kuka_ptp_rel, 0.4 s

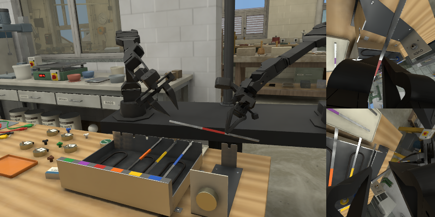R joints 26 18 87 39 61 -19, 456 -147 995, 2 63 -78, -51 68 53, 34. L joints 47 26 85 -6 26 -33, 475 32 945, 49 -47 -73, 87 22 44, 5. Camera 1230 69 1239, -91 -29 -28, -29 96 -5

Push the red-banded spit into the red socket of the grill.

R: PTP_REL {A1 -3.39, A2 4.90, A3 -2.03, A4 11.36, A5 9.70, A6 -9.85}
L: PTP_REL {A1 -1.12, A2 1.78, A3 -2.09, A4 15.42, A5 -2.36, A6 -30.35}
L: GRIP(0.9)
